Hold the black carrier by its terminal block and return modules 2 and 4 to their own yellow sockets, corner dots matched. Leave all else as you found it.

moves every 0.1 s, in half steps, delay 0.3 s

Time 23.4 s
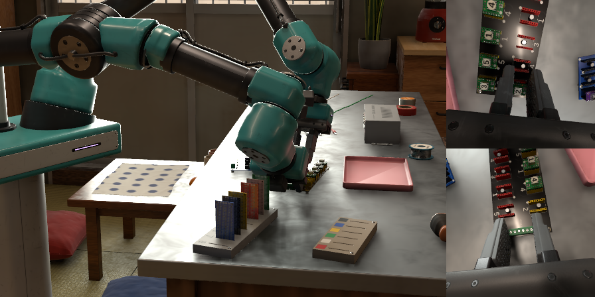C515 R531601580529562573593500463029 L538599612485591462407500537019

L502496499504500513500
hold
hold
hold
L501490496
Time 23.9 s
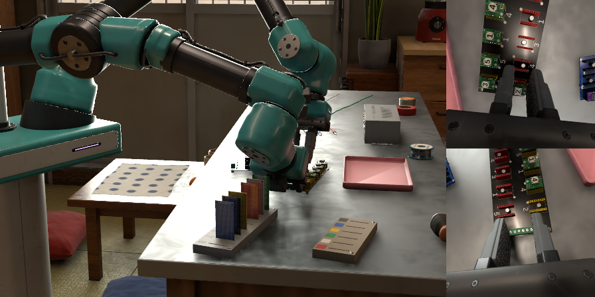C515 R531601580529562573593500463029 L538598612485591462407500537019

L500482485
L499484463
R499512503496500501500 L496492442
L495498426
L496500422
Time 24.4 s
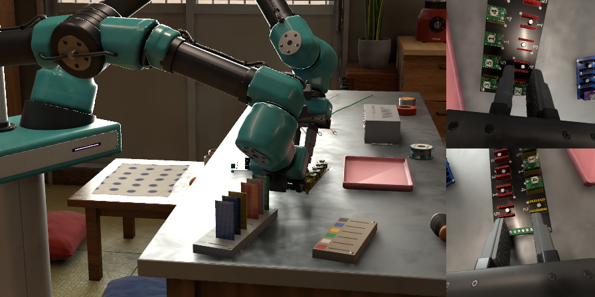C515 R531601580529562573593500463029 L538596609485591462407500537019

R499512503501500502500 L495500420
L498502427
L496508442
L497514459
L498514473
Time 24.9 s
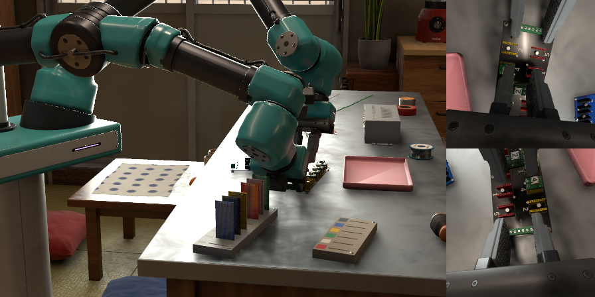C515 R531601580529563572593500463029 L537595589484591462407500537019

L498512488
L501506496
hold
L500502500
hold
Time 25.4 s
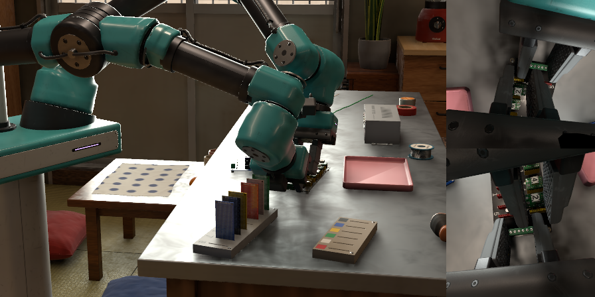C515 R531601580529563572593500463029 L536598581485591462407500537019

L500500500
hold
hold
L504502499
L505504496
hold
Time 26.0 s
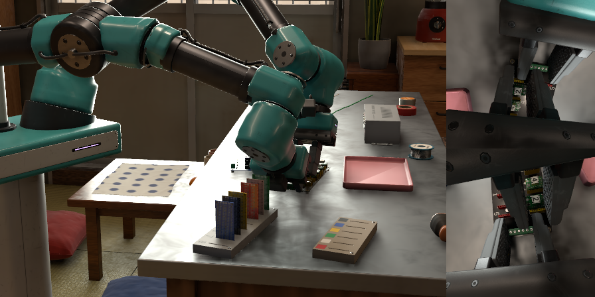C515 R531601580529563572593500463029 L536598581485591462407500537019

L500504500
L500508500
L500510500
L500510500
L500512500
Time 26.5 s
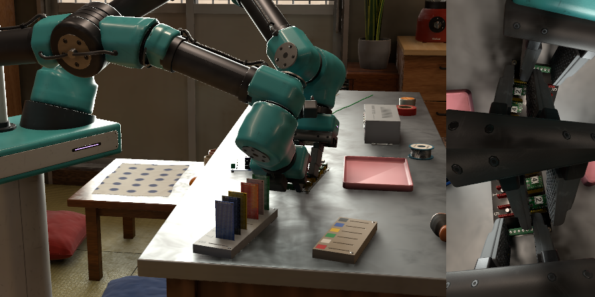C515 R531601580529563572593500463029 L537599581485591462407500537019

L500514500
L500518500
L500520500
L500522500
L498522501
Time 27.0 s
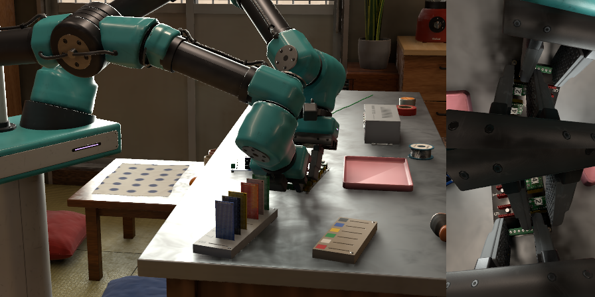C515 R531601580529563572593500463029 L537600581485591462407500537019

L498524501
hold
hold
L498526501
L498530501
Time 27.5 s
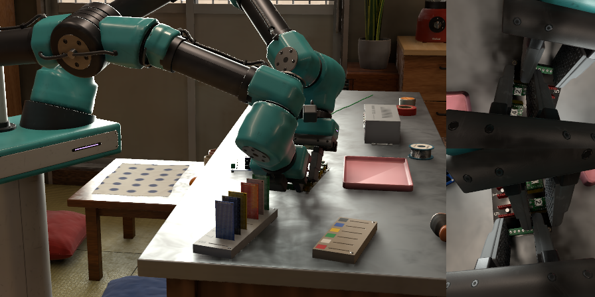C515 R531601580529563572593500463029 L537601581485591461407500537019

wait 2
R499506503 L499516498
R499502503501500502511 L499506498502500499510
R499500503 L499504498
hold
L500498500
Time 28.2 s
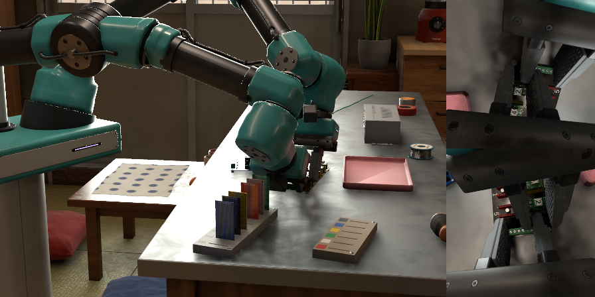C515 R531601580529563572593500463029 L537601581485591462407500537019

R500500500
R499494498 L500490500
R499484496 L501480502
R498468492 L505462509
R496456487 L508450518
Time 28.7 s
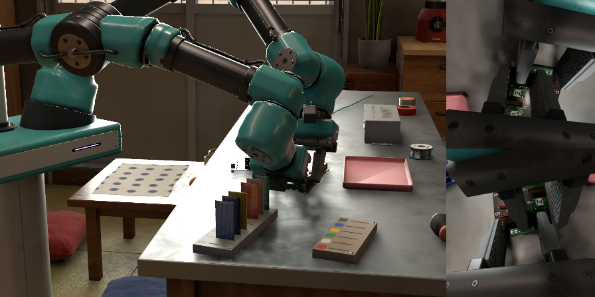C515 R531601580528563572593501463040 L537601581485591462407500537029

R494450481 L512444530
R491452480 L513448536
R492460482 L515456533
R495466483 L510466526
R496478489 L508476518
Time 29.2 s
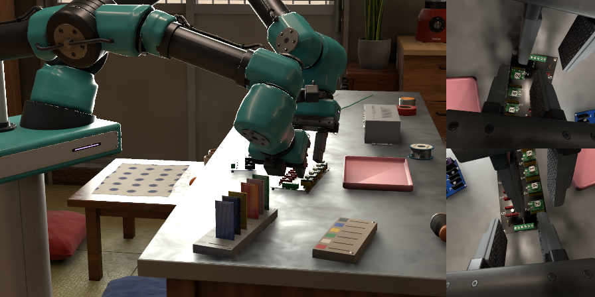C515 R530591577528563572593501463040 L539590585485591462407500537029

R498486494 L504484511
L502494506
hold
hold
hold
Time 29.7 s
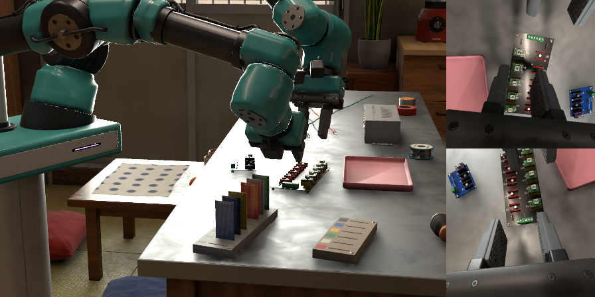C515 R528584574528563572593501463040 L541582591485591462407500537029

hold
hold
hold
hold
hold
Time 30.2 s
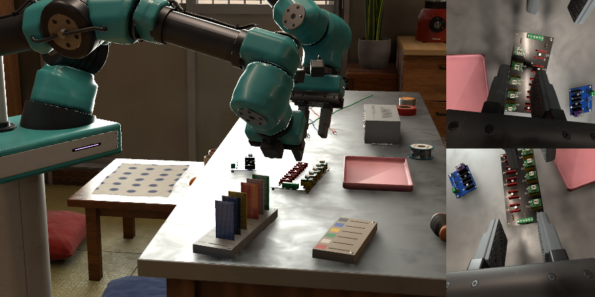C515 R528585574528563572593501463040 L541582591485591462407500537029

hold
hold
hold
hold
hold
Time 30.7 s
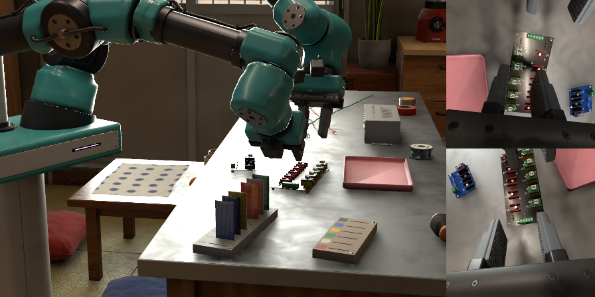C515 R528585574528563572593501463040 L541582591485591462407500537029

done
